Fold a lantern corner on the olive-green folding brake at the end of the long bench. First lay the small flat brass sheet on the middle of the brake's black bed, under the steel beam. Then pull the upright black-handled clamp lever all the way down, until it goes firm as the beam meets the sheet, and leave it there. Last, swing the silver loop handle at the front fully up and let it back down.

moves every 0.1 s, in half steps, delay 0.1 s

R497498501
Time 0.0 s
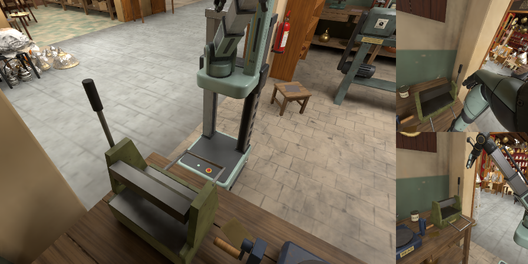C542 R529527400499595468401496490096t515488623i521606624m504606625r487607622e553499440

R497504497
R500514491500498500500
R502534481500496500500
R505554469498494499500
R508580458499490497500
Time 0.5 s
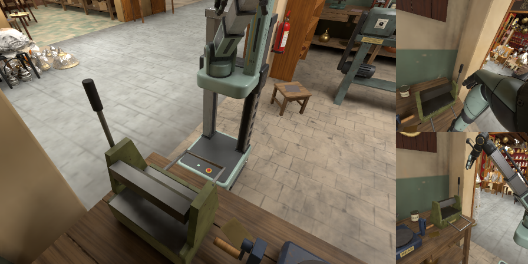C542 R530530399499595468401496489096t515488623i521606624m504606625r487607622e553501439

R511604444499488497500
R515622435499486497500
R516632428499486497500
R516634428499484497500
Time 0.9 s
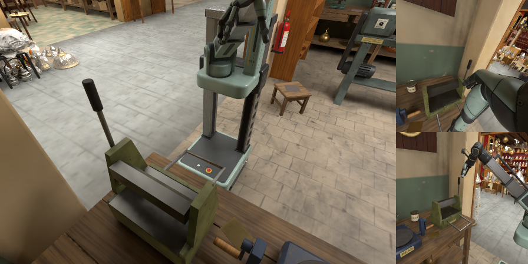C542 R532547389503595468402497483096t515488623i521606624m504606625r487607622e554517433

R516636428498484499500
R516636428496484498500
R517636427497484497500
R517634427497484497500
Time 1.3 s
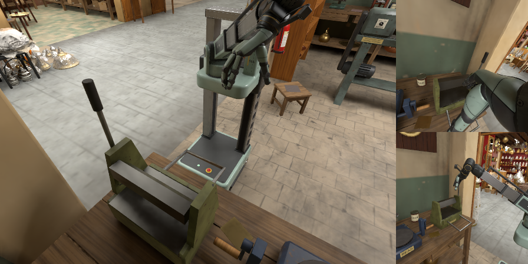C542 R536572376506594468404497473096t515488623i521606624m504606625r487607622e554539425

R517634427499484497500
R517636427498486499500
R515636426497486497500
R515636426497484497500
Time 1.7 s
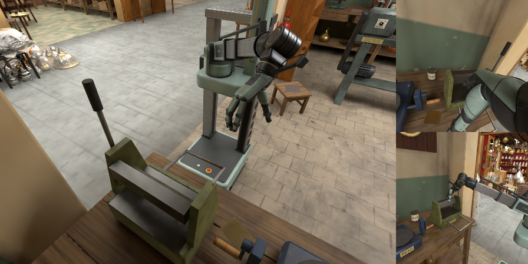C542 R540597363511594468407498464096t515488623i521606624m504606625r487607622e555560415

R514634428497484497500
R511636429498484499500
R508638432498484499500
R501640437497482497500
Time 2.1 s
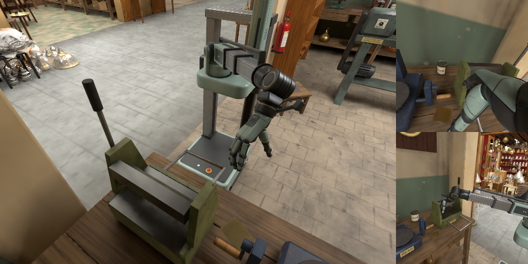C542 R543622349515594468411499455096t515488623i521606624m504606625r487607622e555581405

R494638443497482497500
R488624453497484497500
R483604464498486499500
R484576476498490499500
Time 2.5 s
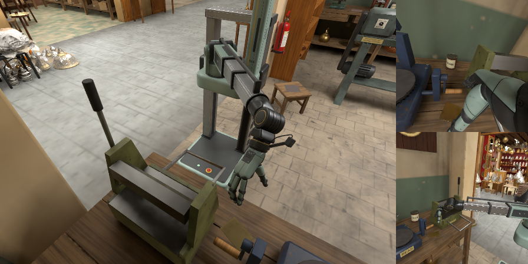C542 R544648339520593469416500446096t515488623i521606624m504606625r487607622e552603397

R489552486498492499500
R492528492
hold
hold
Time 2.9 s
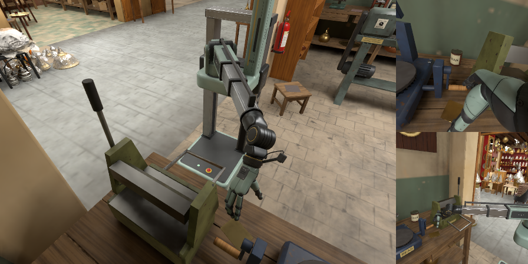C542 R542659335522593470419500441096t515488623i521606624m504606625r487607622e548613395

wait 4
R496496500
hold
hold
hold
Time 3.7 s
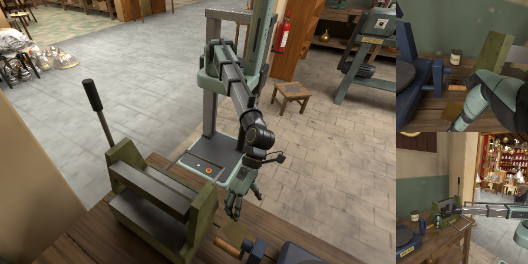C542 R542659335522593470419500441096t515488623i521606624m504606625r487607622e548613394

hold
Ri499500500m500491500r500498500
Ri497500500m500470494r500475500
Ri495500500m501448474r501445484
Rm502451454r502442458
Ri497500500m502472459r502465447
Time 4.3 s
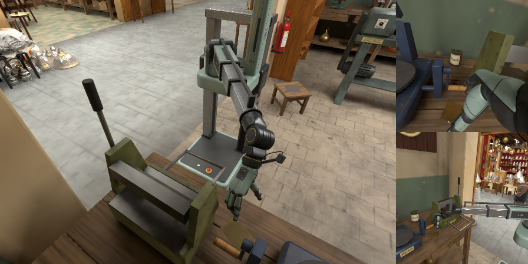C542 R542659335522593470419500441085t515488623i518605624m504571616r488575620e548613394

Rm501492477r501491466
Rr501499486
Rm500500498r501499496
R497500501t500502501i500494502
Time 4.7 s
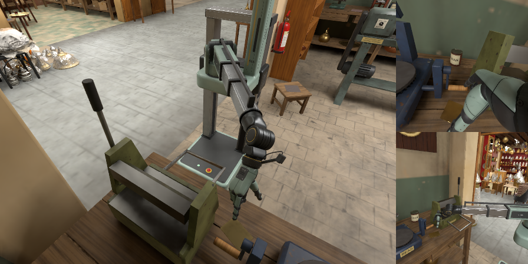C542 R542659335522593470419500441072t515488623i515605624m506544575r490541568e548613394

R496506498t500505501i500491501r500500499
R496518494i500493501
R494534489t500507501i500497500
R492552483
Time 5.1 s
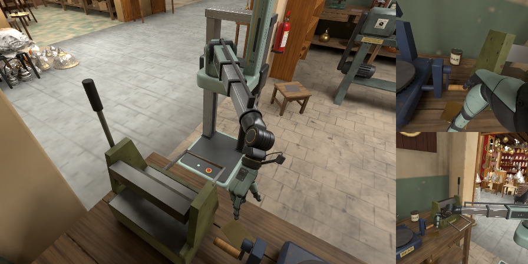C542 R541661334522593470419500441064t515491624i515596625m506544575r490540566e548614394

R490570478
R490580474
R490584474t500498499
R490576478t500503501i500494501m500500499r500500499
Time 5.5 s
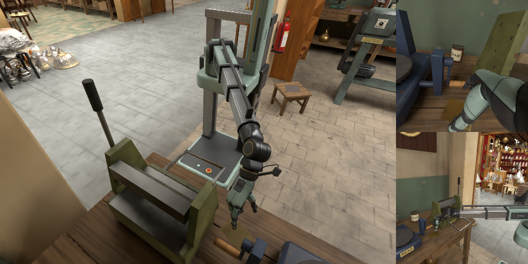C542 R540672331522593470419500441058t515497625i515596626m506544575r490540566e547624390

R489568486t500501500i500500499r500500499
R488558493t500504500i500498500
R487544499t500508501i500494501m500500497r500500498
R488534502t500498499i500502500m500500501r500500501
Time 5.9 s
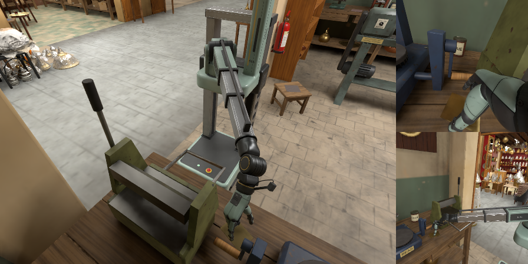C542 R538686327522593470419500441055t515499625i515594625m506544574r490540565e545636387

R489526506m500500501
R489520506
R491516505
R492512503i500501500
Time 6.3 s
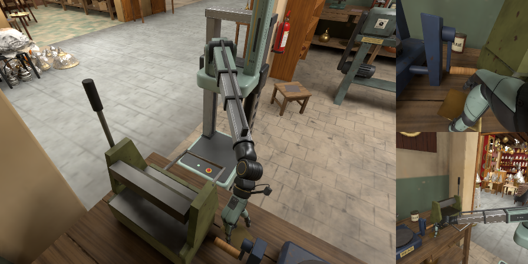C542 R537691328522593470419500441057t515498624i515595626m506544574r490540566e544641387

R495508502
hold
Rt498501501
hold
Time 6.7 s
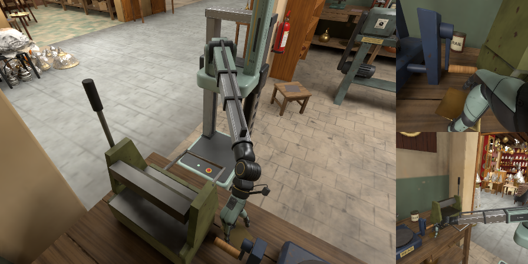C542 R536693328522593469419500441058t517496624i516596626m506544574r490540566e543642387

Rt497501500
Rt497502500i499499500
Rt498504500i499496500
Rt498505500
Ri499495500
Rt498506500i499494500
Rt498507500i499494500
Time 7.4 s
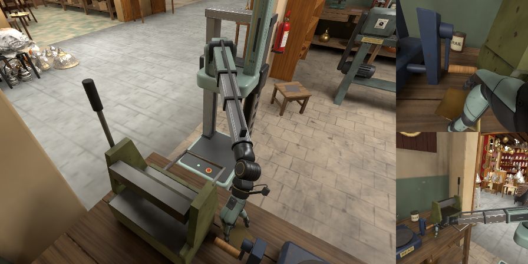C542 R536693328522593469419500441058t517497624i516596625m506544574r490540566e543642387

Rt498507500i499493500
Rt498508500i500493500
Rt498508501i500492501
Rt498508501i500492501
hold
Rt498506500
hold
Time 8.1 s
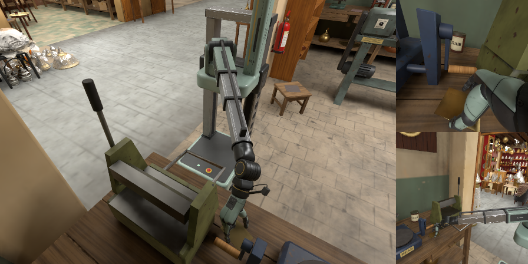C542 R536692328522593469419500441047t517504624i516588626m506544574r490540566e543642387

hold
Rt498506500
hold
hold
Ri499500500
Rt498506500
hold
hold
Rt498506500
Ri499500500
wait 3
Rt498501500
Rt499512500i501489500m500500499r500500498
Rt499523498i501478499m500500497r500500497
Rt500532495i502470496r500500497
Rt500528494i502474495m500500497r500500497
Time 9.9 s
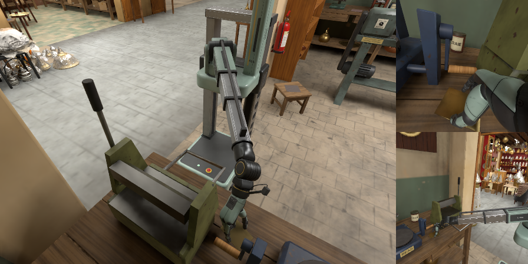C542 R536692328522592469419500441036t517513624i516582626m506544573r490540565e543642387

Rm500500497r500500497
Rm500500497r500500497
Rm500500497r500500497
R500506500
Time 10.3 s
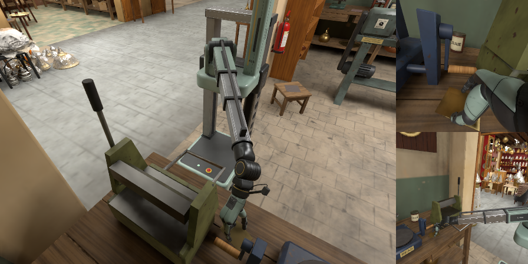C542 R536692328522593469419500441035t518513624i516583626m506544568r490540560e543642387

Rm500500497r500501497
hold
Rm500500497
Rm500501498r500501499
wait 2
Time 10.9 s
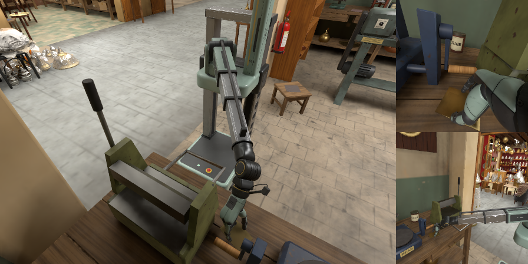C542 R536692328522593469419500441036t518513624i516583626m506545563r490542556e543642388

R498500499m500500499r499501499
R498494499
R499484497
R501474498
R509464500
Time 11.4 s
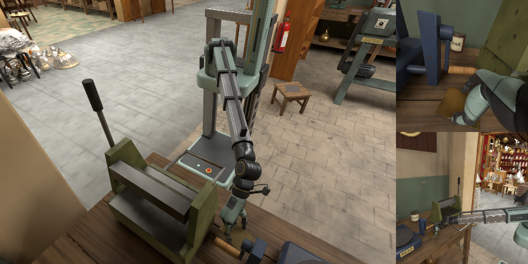C542 R536691328522593470419500441036t516513624i516583626m506545562r489543555e543641387

R516456503
R518438508
R515422520
R505410535
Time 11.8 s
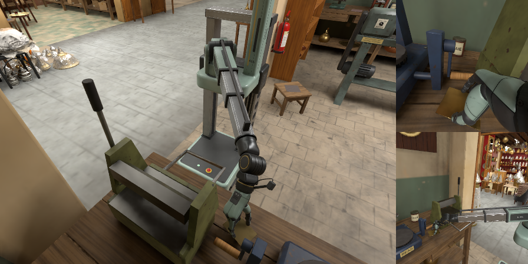C542 R539682329522593470419500441036t516513624i516583626m506545562r489543555e545635388

R493406547
R481406553
R476410555
R476414546
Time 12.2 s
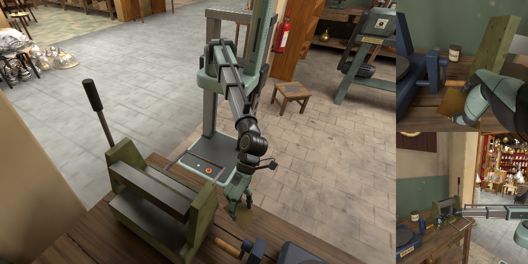C542 R538666337522593469419500441036t516513624i516583626m506545562r489543555e545620395

R478424536
R483442523
R489462515
R495480507
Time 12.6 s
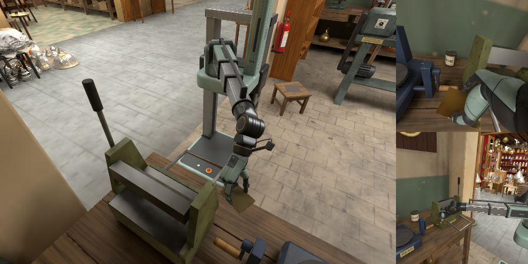C542 R534653343522593469419500441036t516513624i516583626m506545562r489543555e542609402

hold
hold
hold
R495498507500504500500
R493498512500508500500
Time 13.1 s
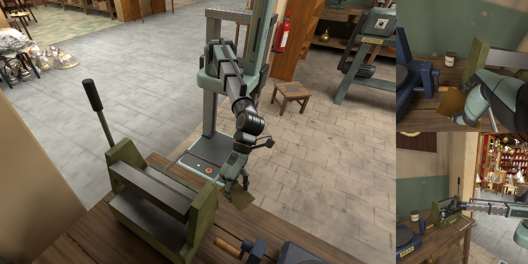C542 R534652344522593470419500441036t516513624i516583626m506545562r489543555e541607403

R487498520500516500500
R483498530500524500500
R476498540500534500500
R471498546500540500500
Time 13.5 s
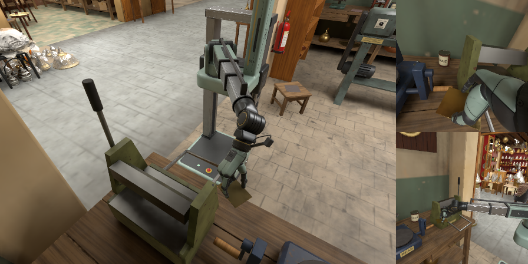C542 R532652347519593468414500448036t516513624i516583626m506545562r489543555e542607405

R466498548500544500500
R462498547500546500500
R457496543502546501500
R450496535502546501500
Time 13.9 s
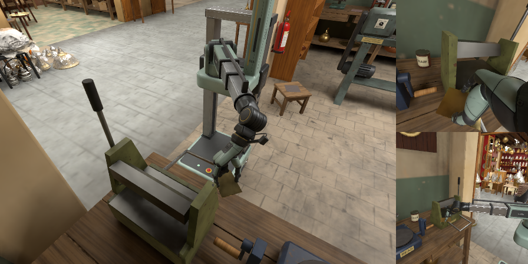C542 R525652356509592463403500476036t516513624i516583626m506545562r489543555e544607409

R442496529502546501500
R433498523500546500500
R427498518500546500500
R424498515500546500500
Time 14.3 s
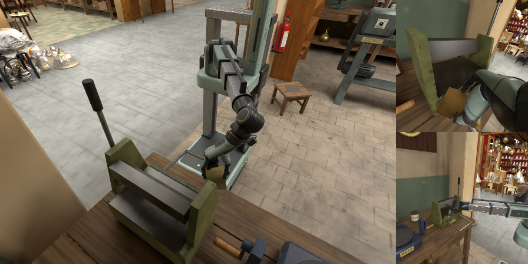C542 R514652361498593462400500505036t516513624i516583626m506545562r489543555e542606408

R425498513502546501500
R423498512502546501500
R422498510500544500500
R416500503500544500500
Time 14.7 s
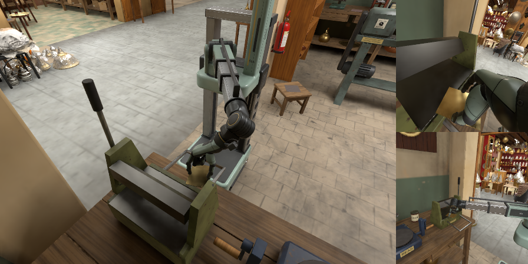C542 R500652363488593464406500533036t516513624i516583626m506545562r489543555e535606401

R409506484500536500500
R405512463502528501500
R412516446
R424518443
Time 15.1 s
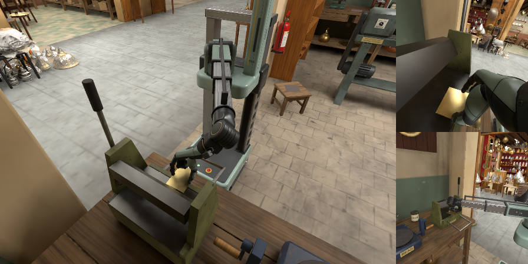C542 R484653360480593468415500553036t516513624i516583626m506545562r489543555e523607391

R446520455
R463522469
R480522485
R488522493
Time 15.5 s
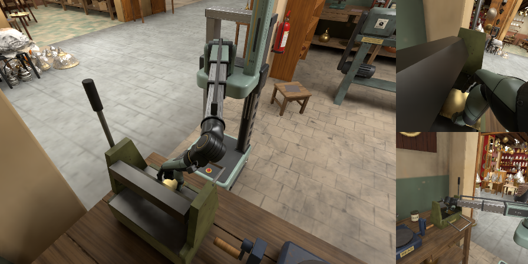C542 R475657351480593469415500553036t516513624i516583626m506545562r489543555e513611381

R494518498
R496516498
hold
hold
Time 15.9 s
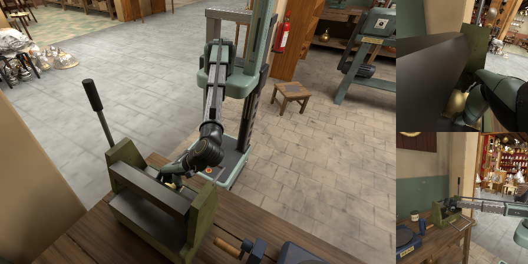C542 R474661351480593469415500553036t516513624i516583626m506545562r489543555e512614380

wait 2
R499500502t501527495
Rt500518498i500482498m500500503r501499502
Rt500500501i499498500m500499506r501499505
Rt499488500i499510500m500499510r501496507
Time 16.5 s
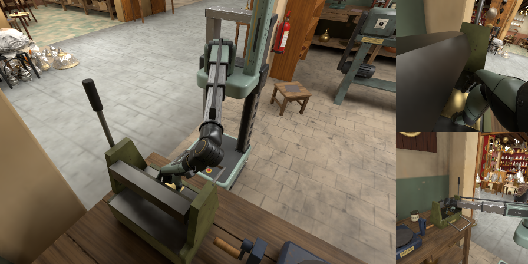C542 R474661351480593468415500553036t516513625i516583626m506545564r490542557e512615380

Rt499486499i500512499m500499508r500497507
Rt498485498i499511499m500500505r500500506
Rt499490499i500504500m500500502
Rt499494499i500500501
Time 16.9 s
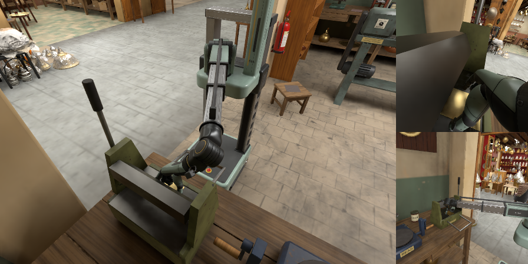C542 R474661351480593468415500553055t515499624i515595625m506543574r490540565e512615380

Rt500501500i500499500
R499488502t500504501
R500476504
R502456516498500499500
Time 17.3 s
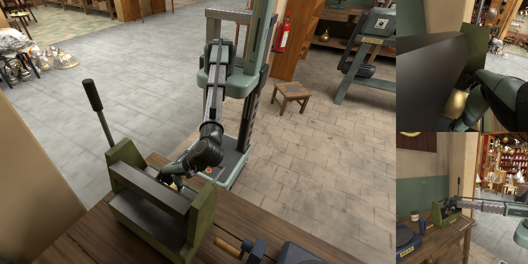C542 R474661351480593469415500553055t515498624i515594625m506543574r490541566e512615380

R503442532
R506428557497500501500
R507424579497500503500
R508420591497500503500
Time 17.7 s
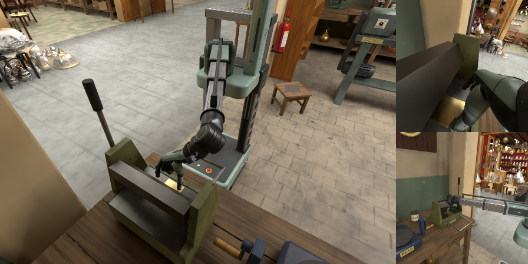C542 R475650358480592467415500553054t515499625i515594625m506543574r490541566e513607385

R508422593497502503500
R506430581497502503500
R505442570497500503500
R503458549
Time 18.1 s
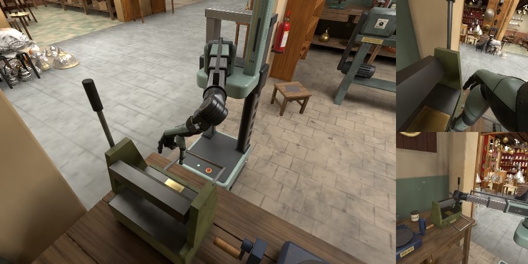C542 R476636374478591465416500554054t515499625i515594625m506543574r490541566e515595402

R501472533
R500486515
hold
hold
